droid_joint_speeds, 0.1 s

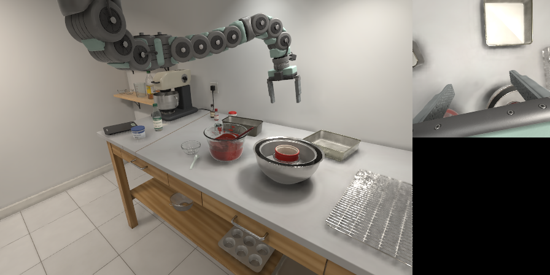R joints -8 31 19 4 -6 -32 150, 771 -281 1147, 12 -15 -98, -3 -99 15, 110. Torso joints 407. Base. Camera -176 -658 1391, 67 63 -40, 67 -74 -5

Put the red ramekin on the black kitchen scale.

[1.36, -0.22, -0.77, 0.41, -0.06, -0.27, 0.47, 0.00, 0.001, -0.001, -0.001, -0.01]
